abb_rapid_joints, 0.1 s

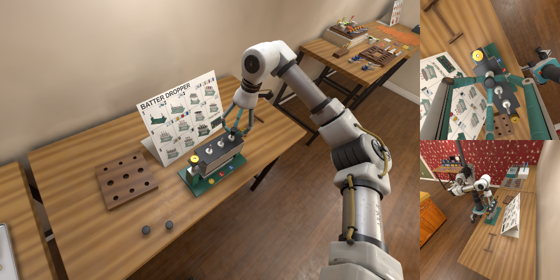R joints 92 79 -73 77 -95 107 63, 474 -564 1090, 1 -1 -100, -40 92 -1, 21, tips 0 -18 197, 15 8 198, -15 8 198. Torso joints 379. Base. Camera 266 -92 1627, 34 -53 -78, -73 -67 13
MoveAbsJ [92.3,79.2,-73.1,76.6,-94.6,106.5,63.2], vmax, fine, tool0;
g_MoveTo 21.4;
Set_thumb [0.0,-17.6,197.4];
Set_index [14.7,7.9,197.6];
Set_middle [-14.9,8.3,197.8];
Set_torso [379.1];
Set_base [0.0,0.0,0.0];

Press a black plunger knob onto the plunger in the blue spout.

MoveAbsJ [92.5,78.9,-72.9,76.3,-94.8,107.4,63.1], vmax, fine, tool0;
g_MoveTo 22.0;
Set_thumb [0.0,-18.6,197.4];
Set_index [15.7,7.9,197.6];
Set_middle [-15.9,8.3,197.8];
Set_base [0.1,0.0,0.0];
